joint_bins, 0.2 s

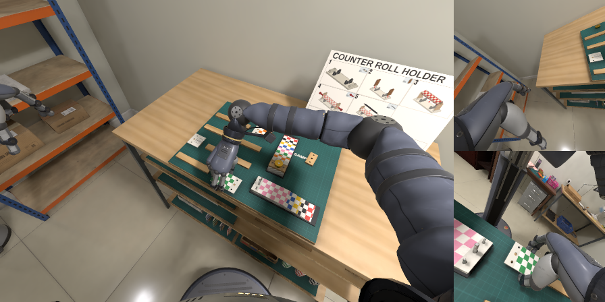R joints 75 22 -91 83 116 -79 -90, 435 -18 31, -2 1 -100, -82 57 2, 52, tips 15 14 124, 23 81 126, 7 81 125, -10 40 63, -21 39 57. L joints 23 75 10 119 74 -93 25, 449 414 271, 0 0 -100, -100 0 0, 96, tips 15 12 123, 23 -106 124, 6 -106 125, -10 -40 67, -21 -39 60. Torso joints 715. Base. Head -3 51. Camera 126 -4 560, 63 -4 -78, -6 -100 0

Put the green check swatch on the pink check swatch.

130 129 130 130 129 126 130 97 128 128 128 128 127 128 128 127 128 128 128 127 128 128 127 128 128 128 128 128 128 128 255 128 128 128 128 128 128 128 128 128 128 128 128 128 128 128 128 128 128 128 128 128
